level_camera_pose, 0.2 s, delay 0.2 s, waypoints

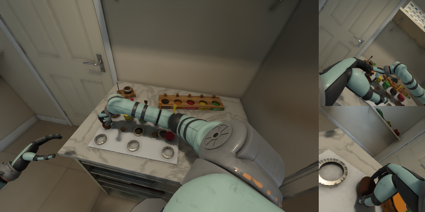R -268 558 448, 0 100 0, -91 0 41, 33, tips 13 7 105, 13 68 105, 5 37 59. L -368 439 245, 95 3 30, 30 0 -95, 68, tips 13 1 104, 18 -80 105, 4 -80 105. Base. Head -48 41. Camera 589, 2 68 73, 100 -3 0
R433639362500600500409500541033t500500500i500500500m500500500 L408610311595503530530500405068t500500500i500500500m500500500 B500500500 E500500

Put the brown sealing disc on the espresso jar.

R433637362500600500409500541029t500503500i500498500m500500501 L408610311595503530530500405069 E503499
